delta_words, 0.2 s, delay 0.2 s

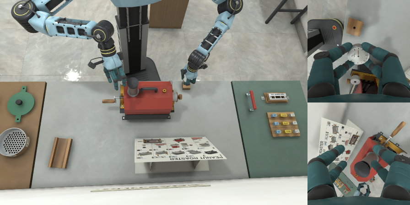R -99 811 392, 18 85 -50, -49 52 70, 52, tips 19 -34 131, 19 34 131, -19 34 131, -19 -34 130. L 273 1060 543, 0 100 0, 29 0 -96, 15, tips 20 12 129, 19 -20 130, -19 -15 129, -19 18 130. Base. Camera 2026, 7 93 35, 100 -8 0

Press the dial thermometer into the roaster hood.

R right 0 open 1t501500500i500500500m500501500r500499500 L left 61 up 106 near 55 tipaway 0 close 15t499482490i500539476m500531481r500462475 B500500500
